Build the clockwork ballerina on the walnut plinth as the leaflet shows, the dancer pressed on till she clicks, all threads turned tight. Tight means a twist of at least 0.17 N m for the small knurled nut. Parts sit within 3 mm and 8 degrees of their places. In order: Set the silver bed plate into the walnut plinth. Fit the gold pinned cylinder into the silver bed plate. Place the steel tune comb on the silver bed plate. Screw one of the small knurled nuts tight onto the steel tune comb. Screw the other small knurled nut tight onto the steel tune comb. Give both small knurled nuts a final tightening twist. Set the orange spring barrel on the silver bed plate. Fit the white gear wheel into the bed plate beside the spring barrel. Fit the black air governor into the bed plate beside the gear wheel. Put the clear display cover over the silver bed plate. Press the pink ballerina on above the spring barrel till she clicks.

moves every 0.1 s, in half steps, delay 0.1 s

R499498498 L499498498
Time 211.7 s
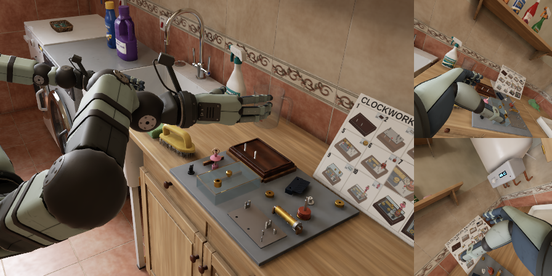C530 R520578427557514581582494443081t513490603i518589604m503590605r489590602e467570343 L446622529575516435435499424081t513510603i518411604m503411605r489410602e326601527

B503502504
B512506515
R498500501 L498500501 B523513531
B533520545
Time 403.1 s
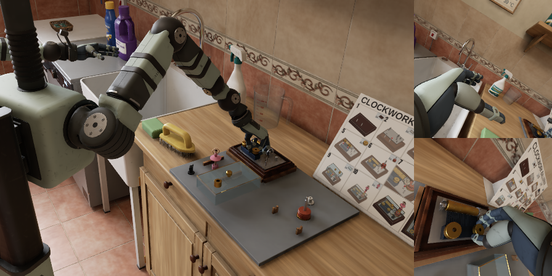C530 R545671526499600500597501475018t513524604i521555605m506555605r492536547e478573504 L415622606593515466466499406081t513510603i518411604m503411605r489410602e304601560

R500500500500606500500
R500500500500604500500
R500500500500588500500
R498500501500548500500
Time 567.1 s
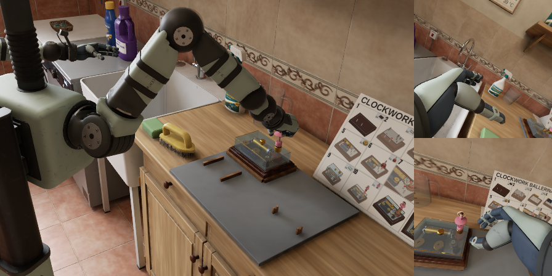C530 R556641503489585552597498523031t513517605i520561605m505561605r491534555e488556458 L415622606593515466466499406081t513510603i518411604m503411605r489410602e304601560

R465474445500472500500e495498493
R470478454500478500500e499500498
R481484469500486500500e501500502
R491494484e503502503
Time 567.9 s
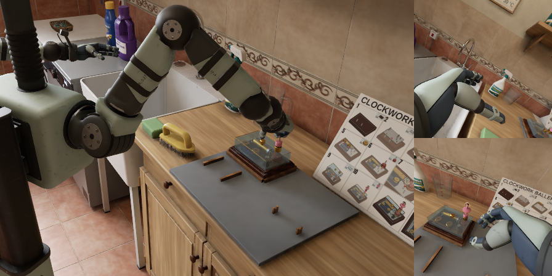C530 R548635490478585548589498545031t513517605i520561605m505561605r491534555e486554456 L416622606593516466466499406081t513510603i518411604m503411605r489410602e304601560

hold
hold
hold
hold
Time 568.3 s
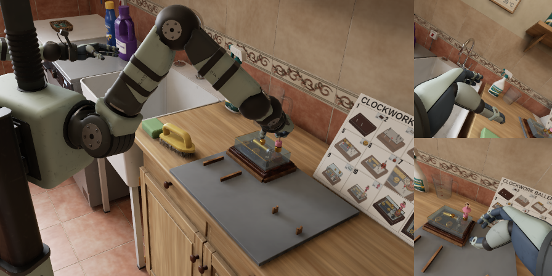C530 R548635489478585548589498545031t513517605i520561605m505561605r491534555e486554456 L415622606593516466466499406081t513510603i518411604m503411605r489410602e304601560

hold
hold
hold
hold
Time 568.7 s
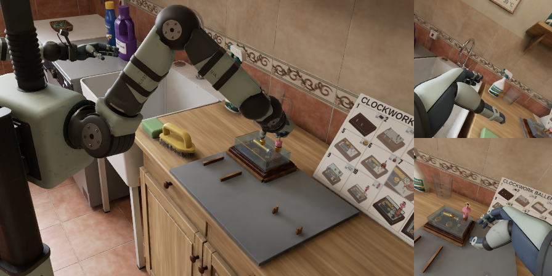C530 R548635490478585548589498545031t513517605i520561605m505561605r491534555e486554456 L415622606593516466466499406081t513510603i518411604m503411605r489410602e304601560

done
